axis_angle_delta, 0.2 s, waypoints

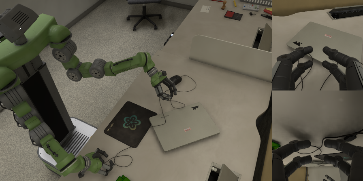R 612 -190 18, 26 59 -77, -92 40 0, 24, tips 18 -20 131, 18 20 131, -18 20 130, -18 -20 130. L 746 260 120, 79 -23 -58, -28 -96 0, 20, tips 18 18 146, 18 -18 147, -18 -18 146, -18 19 147. Camera 1016 -528 1075, -36 57 -74, 87 48 -5

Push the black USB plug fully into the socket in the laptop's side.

right position: -1.1 -0.3 1.2; rotation: -0.16 -0.03 0.99 3.0; gripper: 2.4; thumb: 0.0 0.1 0.0; index: 0.0 0.0 0.0; middle: 0.0 0.0 0.1; ring: 0.0 0.0 0.0
left position: 0.0 0.0 0.0; gripper: 2.1; index: 0.0 -0.1 -0.1; middle: 0.0 0.0 0.0; ring: 0.0 0.0 0.0
